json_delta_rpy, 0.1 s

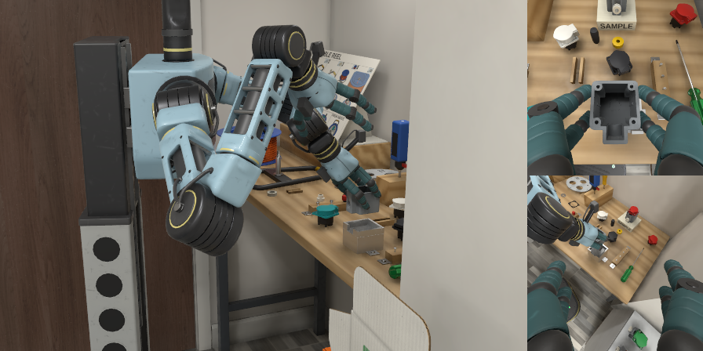R 353 -241 336, 52 53 -67, 81 -56 19, 112, tips 19 -66 131, 19 66 131, -19 66 131, -19 -66 131. L 457 -29 120, 61 18 -77, 29 -96 0, 48, tips 19 32 131, 19 -32 131, -19 -32 131, -19 32 131. Base. Camera 144 -1435 575, 6 96 -28, 100 -6 -1

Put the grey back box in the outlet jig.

{"left": {"position": {"x": 0.1, "y": -2.6, "z": -0.8}, "grip": 0.29}}
